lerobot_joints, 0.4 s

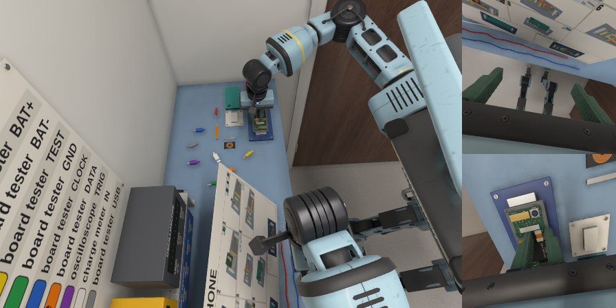R joints -15 115 36 101 105 -74 -61, 489 -442 42, 0 0 -100, 100 -5 0, 19. L joints 147 25 -88 99 -66 98 -103, 461 77 217, 0 0 -100, 0 -100 0, 110. Torso joints 327. Base. Camera 555 204 796, 5 -55 -83, -99 5 -9
{"right_j1.pos": -14.6, "right_j2.pos": 115.1, "right_j3.pos": 36.0, "right_j4.pos": 101.1, "right_j5.pos": 104.5, "right_j6.pos": -73.6, "right_j7.pos": -61.5, "right_grip.pos": 18, "left_j1.pos": 146.7, "left_j2.pos": 24.9, "left_j3.pos": -88.0, "left_j4.pos": 99.4, "left_j5.pos": -66.1, "left_j6.pos": 98.1, "left_j7.pos": -103.4, "left_grip.pos": 100, "t1.pos": 326.9, "forward.pos": 0.0, "left.pos": 0.0, "turn_left.pos": 0.0}

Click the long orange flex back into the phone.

{"right_j1.pos": -14.3, "right_j2.pos": 115.0, "right_j3.pos": 36.0, "right_j4.pos": 101.1, "right_j5.pos": 104.6, "right_j6.pos": -73.9, "right_j7.pos": -61.5, "right_grip.pos": 22, "left_j1.pos": 146.7, "left_j2.pos": 24.9, "left_j3.pos": -88.0, "left_j4.pos": 99.4, "left_j5.pos": -66.1, "left_j6.pos": 98.1, "left_j7.pos": -103.4, "left_grip.pos": 100, "t1.pos": 326.9, "forward.pos": 0.0, "left.pos": 0.0, "turn_left.pos": 0.0}
